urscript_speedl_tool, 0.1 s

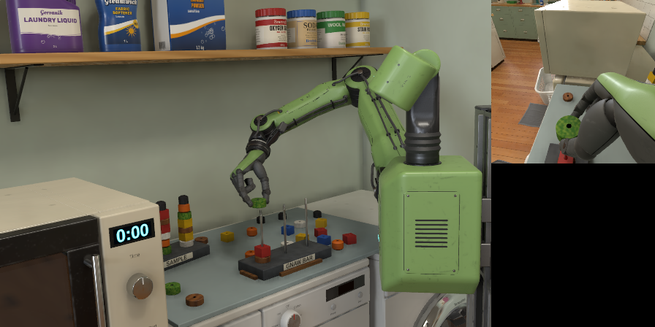R 13 314 1305, 27 85 -45, -86 0 -51, 17, tips 15 24 124, 15 68 125, 7 44 63, -10 42 56. Base. Camera 508, -1 17 99, 100 5 0

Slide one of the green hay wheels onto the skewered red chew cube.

speedl(in_tool([0.007, -0.002, 0.020, 0.00, 0.00, 0.00]), a=5)
rq_move(249)
set_thumb([0.000, 0.000, 0.000])
set_index([0.000, 0.000, 0.000])
set_middle([0.000, 0.000, 0.000])
set_ring([0.000, 0.000, 0.000])
set_base([0.000, 0.000, 0.00])
